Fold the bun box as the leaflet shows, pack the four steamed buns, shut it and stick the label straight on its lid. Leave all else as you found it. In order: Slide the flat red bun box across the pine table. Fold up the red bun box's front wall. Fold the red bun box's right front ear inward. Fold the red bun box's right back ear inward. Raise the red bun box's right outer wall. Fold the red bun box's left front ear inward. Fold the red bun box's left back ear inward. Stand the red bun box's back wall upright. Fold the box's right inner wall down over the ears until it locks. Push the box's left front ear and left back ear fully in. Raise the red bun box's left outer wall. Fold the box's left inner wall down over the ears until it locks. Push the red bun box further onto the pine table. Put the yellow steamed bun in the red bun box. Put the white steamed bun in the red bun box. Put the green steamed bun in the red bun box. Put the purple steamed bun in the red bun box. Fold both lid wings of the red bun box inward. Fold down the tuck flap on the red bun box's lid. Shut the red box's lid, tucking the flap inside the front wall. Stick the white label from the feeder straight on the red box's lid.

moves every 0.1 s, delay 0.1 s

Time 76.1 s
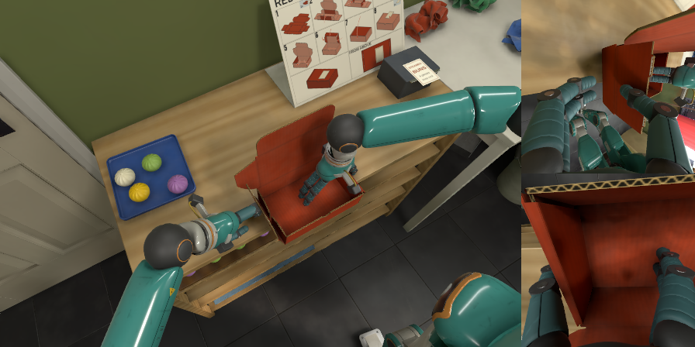C561 R536678340502600504412503452126t500425646i512575647m488574647e606601330 L488661311546576547570437534033t500525646i512475646m488475647e447619210

L524505515499504499500i500501500
L522513514499504499500i500500501
L514516508502498499500i500502500m500501500
L507515502506491500500
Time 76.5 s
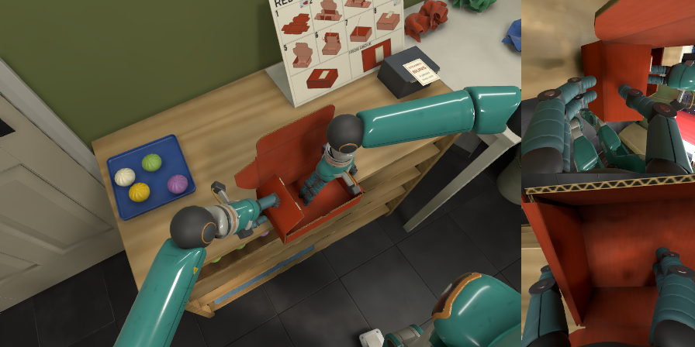C561 R536678340502600504412504452126t500425646i512574647m488574647e606601330 L497664316549575544571436531030t500523645i512475647m488476647e449623218

Ri500497501m500499500 L503513498508487500500
L501512498507487500500
L500514500504493502500t500501500
Ri500497501 L500516501499498504500
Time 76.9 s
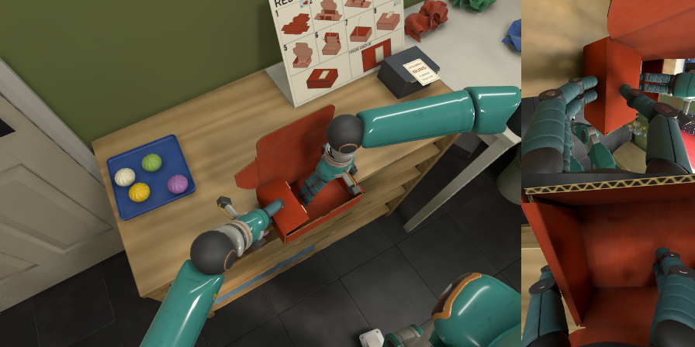C561 R536678340502600504412504453126t500425646i512574646m488574647e606601330 L498668316540571559565433536032t500525646i512477647m488476647e450627211

L501515502494500508500t500499500
L501514503490501513500
Rm500500499 L501513503488502515500t500496499i500502499m500502499
L500512502488501516500t500492498i500504499m500504499
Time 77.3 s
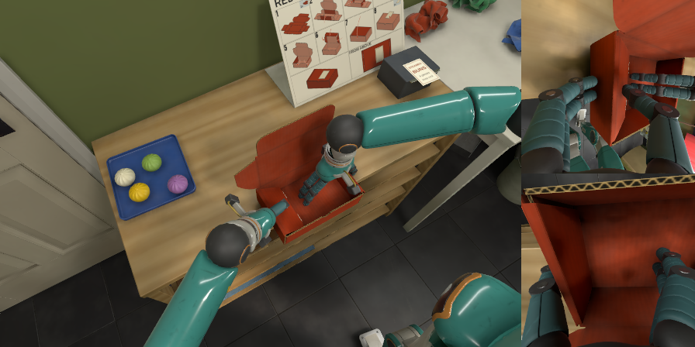C561 R536678340502600504412504453126t500425646i512574646m488574646e606601330 L500674317528582549576449541034t500528646i512477646m488476647e451628220

L500509502489500517500i500504499
Ri500496502m500500501 L500507502489500517500t500492498i500504499m500504499
L500507502489500517500t500493498i500504499m500505499
L500507502490500516500t500494498i500504499m500505499
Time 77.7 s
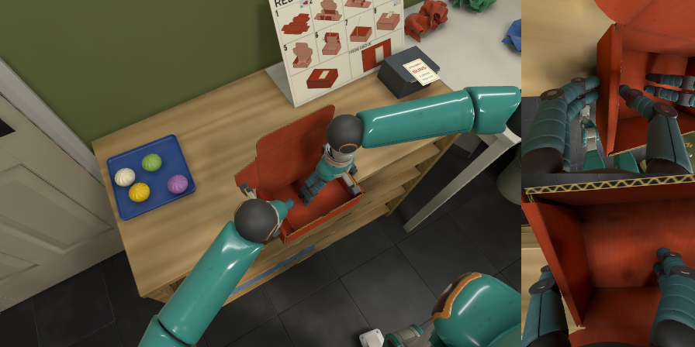C561 R536678340502600504412504453126t500425646i512575646m488575646e606601330 L500676317510593536584472546025t500522644i512481645m488479646e453627231

L501506502490500516500t500497500i500502500m500503500
Rm500499500 L501506502491500516500t500497500i500504500m500504500
L499505501494500510500t500493499i500507499m500506499
Ri500495502 L497504500t500491498i500509498m500508498
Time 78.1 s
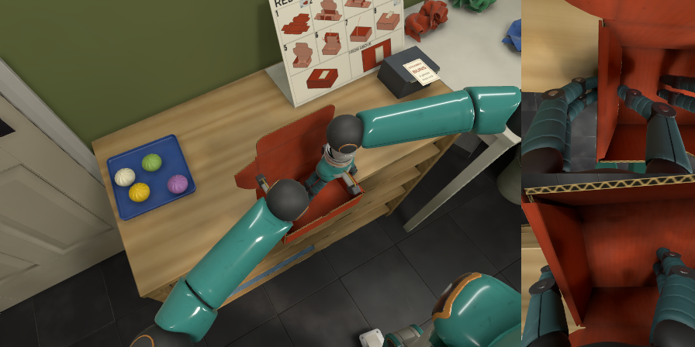C561 R536678340502600504412504453126t500425646i512575646m488574647e605601330 L501678318489597524588498548022t500520644i512481646m488481646e458626245

Ri500495503 L495503499t500490497i500510497m500509498
L493503498t500489497i500511497
L492503497t500488496m500508497
Rm500499501 L492502497t500487495i500510496
